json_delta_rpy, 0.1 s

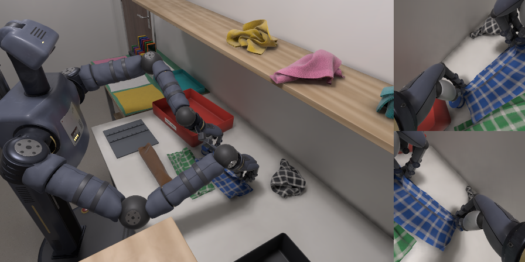R 717 -135 869, 7 4 -100, 80 59 8, 0, tips 12 43 123, 21 49 125, 3 51 126, -12 47 122, -27 49 110. L 635 23 869, 7 3 -100, -95 -31 -7, 0, tips 14 -38 125, 23 -49 125, 6 -50 125, -10 -43 56, -22 -42 51. Base. Camera 488 -759 1588, 7 78 -62, 100 -8 1

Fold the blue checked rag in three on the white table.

{"right": {"position": {"x": 7.8, "y": 3.7, "z": 3.8}, "rotation": {"roll": 0.6, "pitch": -1.5, "yaw": 0.0}}, "left": {"position": {"x": 6.7, "y": 2.9, "z": 3.7}, "rotation": {"roll": 1.0, "pitch": -1.1, "yaw": 0.0}}}
